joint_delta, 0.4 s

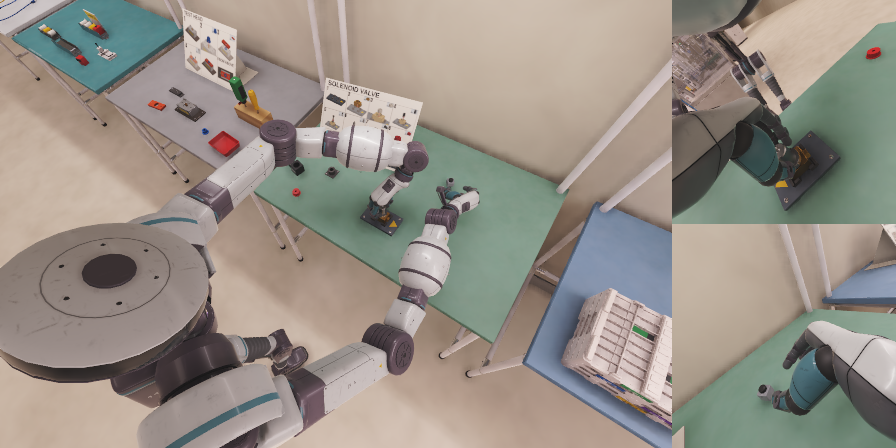R joints 64 3 -45 59 7 -36 97, 977 144 928, 39 72 -58, 88 -48 0, 28, tips 21 25 153, 22 91 155, 9 54 93. L joints 91 36 -87 73 107 -106 -131, 685 226 937, 1 0 -100, 99 16 1, 28, tips 22 -33 153, 34 -82 155, 9 -81 154. Torso joints 525. Base. Camera 298 -295 1996, 17 46 -87, 87 -49 -9

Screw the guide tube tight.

R500501500502500499500501t500500500i499500500m500500500 L462579555549573685822504t500502500i500498500m500497500
